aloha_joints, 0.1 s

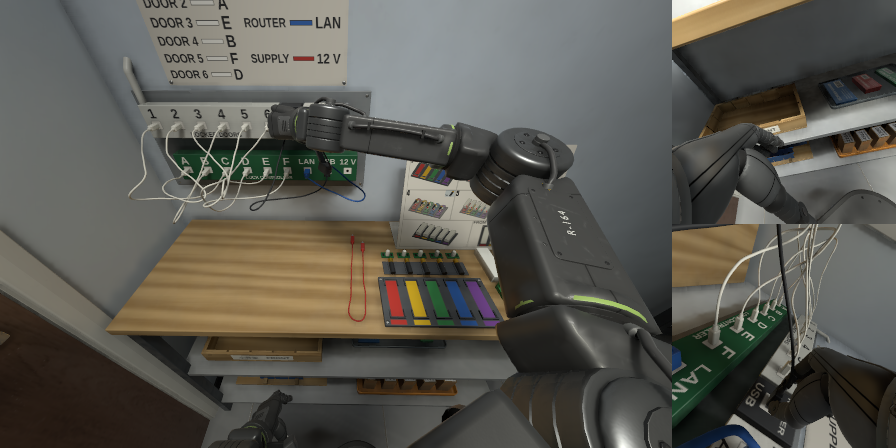R joints 106 44 -94 99 32 -44 -10, 686 -163 1155, 89 -41 -20, 42 91 0, 4, tips 13 27 104, 13 51 106, 6 38 53, -8 36 47, -18 35 43. L joints -29 3 -26 126 0 -68 23, 264 17 662, -23 -32 -92, -97 13 20, 81, tips 13 10 103, 18 -89 104, 3 -90 105, -11 -90 102, -24 -88 86. Torso joints 646. Base. Head -24 40. Camera 127 -34 1327, 70 -31 -64, -41 -91 0
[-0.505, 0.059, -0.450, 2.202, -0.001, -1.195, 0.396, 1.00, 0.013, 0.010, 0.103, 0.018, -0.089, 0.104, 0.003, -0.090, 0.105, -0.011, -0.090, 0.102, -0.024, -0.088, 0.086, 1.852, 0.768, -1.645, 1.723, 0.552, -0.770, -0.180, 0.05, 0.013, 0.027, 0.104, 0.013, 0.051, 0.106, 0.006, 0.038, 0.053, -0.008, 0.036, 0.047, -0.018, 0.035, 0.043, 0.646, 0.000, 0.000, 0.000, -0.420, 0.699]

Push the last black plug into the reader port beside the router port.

[-0.503, 0.057, -0.450, 2.199, -0.002, -1.197, 0.397, 1.00, 0.013, 0.010, 0.103, 0.018, -0.089, 0.104, 0.003, -0.089, 0.105, -0.011, -0.090, 0.102, -0.024, -0.088, 0.086, 1.851, 0.768, -1.648, 1.702, 0.559, -0.755, -0.190, 0.00, 0.017, 0.058, 0.089, 0.020, 0.019, 0.088, 0.006, 0.038, 0.053, -0.008, 0.035, 0.047, -0.018, 0.034, 0.044, 0.646, 0.000, 0.000, 0.000, -0.419, 0.699]
